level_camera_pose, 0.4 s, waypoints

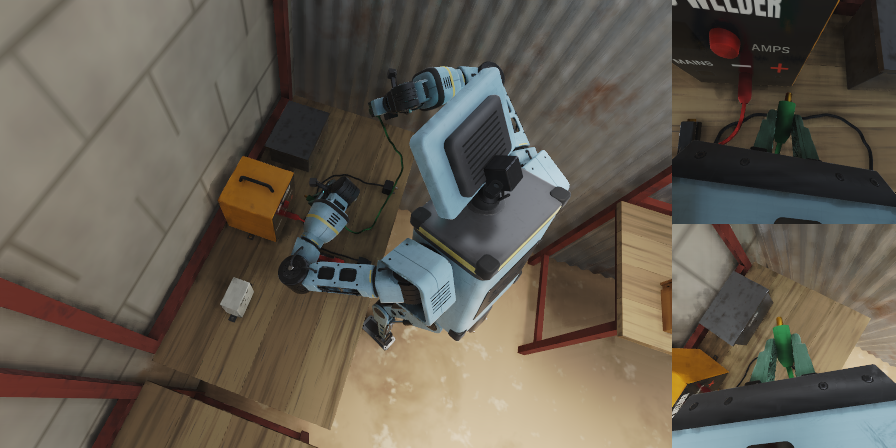R 199 949 893, -24 82 52, 91 1 41, 22. L -2 1193 671, -48 83 28, 50 0 87, 22. Base. Camera 1302, 6 90 43, 100 -7 0
R550737473476582552591501541022 L499798418452583528550500587022 B500500500

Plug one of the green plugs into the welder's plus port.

R550737473476582552591501541000 L497813421447583518532500595001
